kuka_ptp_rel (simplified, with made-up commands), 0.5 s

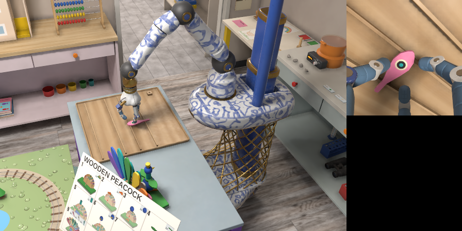R joints 2 33 4 106 -3 41 83, 515 5 54, 0 0 -100, 18 -98 0, 45, tips 0 -30 147, 27 15 147, -26 16 147. Torso joints 480. Base. Camera 835 1339 1140, -29 -73 -62, -94 35 2

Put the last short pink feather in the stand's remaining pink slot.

PTP_REL {A1 -0.17, A2 1.91, A3 -0.24, A4 0.31, A5 -0.08, A6 -2.22, A7 0.04}
GRIP(48.6)
SET_thumb({thumb_x 0.0, thumb_y -1.5, thumb_z 0.0})
SET_middle({middle_x -1.7, middle_y 0.7, middle_z 0.1})
